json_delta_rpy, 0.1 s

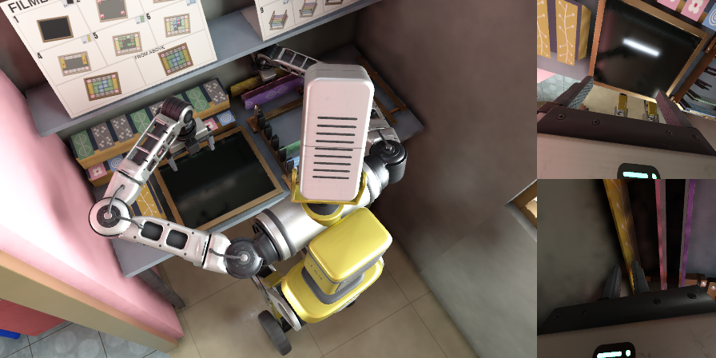R 672 -229 892, 42 -5 -90, -90 10 -43, 19. L 403 167 1053, 0 0 -100, 0 -100 0, 110. Base. Camera -214 311 2049, 39 -25 -89, -56 -83 -1

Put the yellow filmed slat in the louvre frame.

{"right": {"position": {"x": 0.2, "y": -5.2, "z": -3.4}}}
